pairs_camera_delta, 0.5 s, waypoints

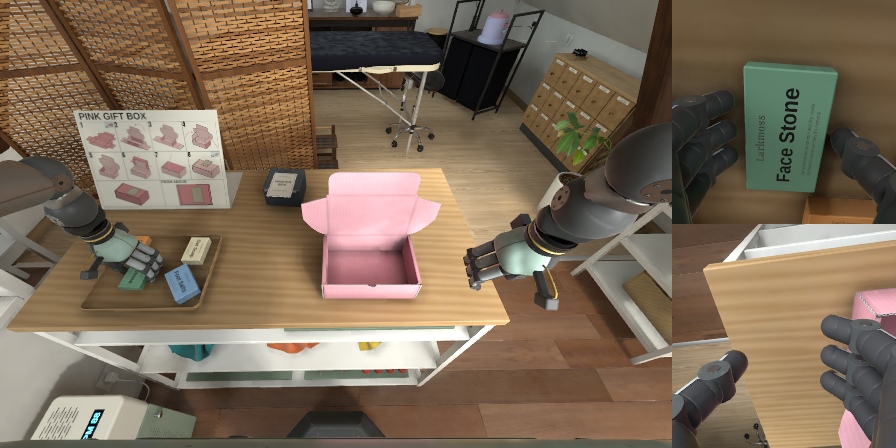R 310 99 521, 0 51 86, -100 -2 1, 53, tips 0 -36 145, 23 34 146, 0 34 146, -23 34 146. L -526 122 702, 0 66 75, -100 -3 3, 68, tips 0 44 145, 23 -43 147, 0 -42 147, -23 -42 147. Base. Head 0 49. Camera 1490, 0 -66 -75

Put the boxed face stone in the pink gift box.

R: position x=+0 y=+0 z=+0 grip=-1 thumb thumb_x=+0 thumb_y=+0 thumb_z=+0 index index_x=+0 index_y=+0 index_z=+0 middle middle_x=+0 middle_y=+1 middle_z=+0 ring ring_x=+0 ring_y=+0 ring_z=+0 | L: position x=+0 y=-1 z=-1 rotation rx=-0.1 ry=-0.2 rz=+0.1 grip=-15 thumb thumb_x=+0 thumb_y=-8 thumb_z=+0 index index_x=+0 index_y=+8 index_z=+0 middle middle_x=+0 middle_y=+8 middle_z=+0 ring ring_x=+0 ring_y=+8 ring_z=+0 | base forward=-1 left=-1 turn_left=+0.0 | head pan=+1.0 tilt=-0.6
